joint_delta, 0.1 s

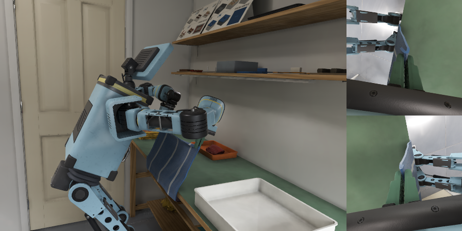R joints 124 66 -90 117 -67 108 -36, 368 -328 1006, -34 0 -94, -94 1 34, 4. L joints 131 35 -97 114 -59 90 -13, 367 125 1006, -33 -1 -94, 94 -1 -33, 4. Torso joints 412. Base. Camera -192 -1283 1341, 40 90 -17, 92 -40 4

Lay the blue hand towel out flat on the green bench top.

R470454494417448481452497 L473474487417455505444496 B500500500
